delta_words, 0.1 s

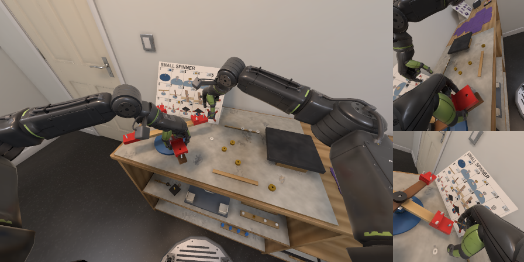R 53 337 492, -1 100 0, -33 0 94, 39, tips 15 10 125, 15 83 126, 6 44 74, -10 40 66, -22 39 59. L -65 364 310, 2 100 0, -93 2 -37, 26, tips 14 -18 124, 15 -73 125, 6 -45 63, -10 -43 56, -22 -42 51. Base. Head 3 44. Camera 518, 0 69 72, 100 0 0

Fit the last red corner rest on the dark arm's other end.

R open 1t500500500i500500500m500500500r500500500l500500500 L down 8 near 2 tipaway 0 close 16t502479496i503521494m500501500r500501500l500500500 B500500500
